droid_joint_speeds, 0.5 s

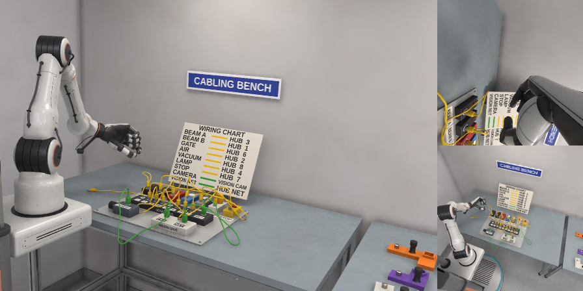R joints -31 20 121 98 -63 -94, 644 81 185, 31 -80 -51, 94 34 3, 13, tips 24 42 155, 25 91 156, 9 61 105, -14 57 94, -30 55 85. Torso joints 573. Base. Camera -796 -1127 671, 85 48 -22, 50 -87 6

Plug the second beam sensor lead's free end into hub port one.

[-0.25, 0.13, -0.28, 0.36, -0.19, -0.14, 0.90, 0.000, 0.000, 0.000, 0.000, 0.000, 0.000, 0.000, 0.000, 0.000, 0.000, 0.000, 0.000, 0.000, 0.000, 0.000, 0.000, 0.000, 0.000, 0.000]
